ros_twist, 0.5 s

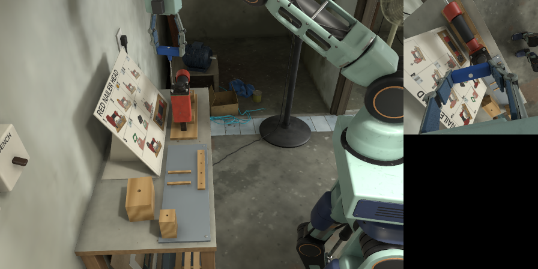R 606 -315 326, 0 0 -100, -99 10 0, 75. Base. Camera 293 633 783, 17 -75 -64, -98 -19 -4

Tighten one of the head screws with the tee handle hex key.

twist: {linear: {x: 0.000, y: -0.001, z: 0.000}, angular: {x: 0.00, y: 0.00, z: 0.04}}
gripper: {position: 0.065}
cmd_vel: {linear: {x: 0.000, y: 0.000}, angular: {z: 0.000}}
